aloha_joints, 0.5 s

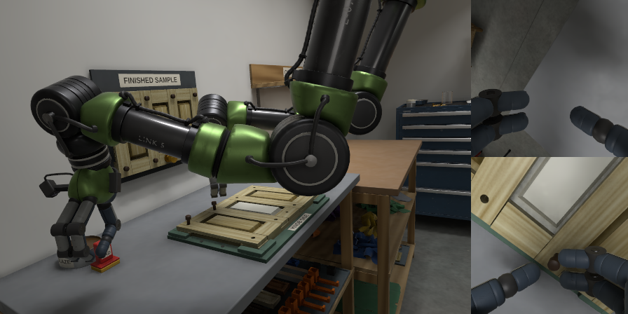R joints -37 17 84 -40 -93 -103, 525 27 56, 1 -1 -100, -71 71 -1, 16, tips 0 -17 129, 12 16 130, -12 16 130. L joints 28 9 103 19 -111 98, 452 439 92, -18 33 -93, 44 -81 -38, 36, tips 0 27 129, 12 -26 130, -12 -26 131. Torso joints 716. Base. Camera 3 678 320, 56 -81 -19, -83 -55 -9
[0.486, 0.158, 1.797, 0.334, -1.930, 1.702, 0.29, 0.000, 0.027, 0.129, 0.012, -0.026, 0.130, -0.012, -0.026, 0.131, -0.652, 0.301, 1.463, -0.704, -1.629, -1.794, 0.13, 0.000, -0.017, 0.129, 0.012, 0.016, 0.130, -0.012, 0.016, 0.130, 0.716, 0.000, 0.000, 0.000]

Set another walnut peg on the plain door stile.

[0.487, 0.158, 1.795, 0.334, -1.930, 1.701, 0.29, 0.000, 0.027, 0.129, 0.012, -0.026, 0.130, -0.012, -0.026, 0.131, -0.499, -0.014, 1.844, -0.704, -1.597, -1.927, 0.12, 0.000, -0.017, 0.129, 0.012, 0.016, 0.130, -0.012, 0.015, 0.130, 0.716, 0.000, 0.000, 0.000]
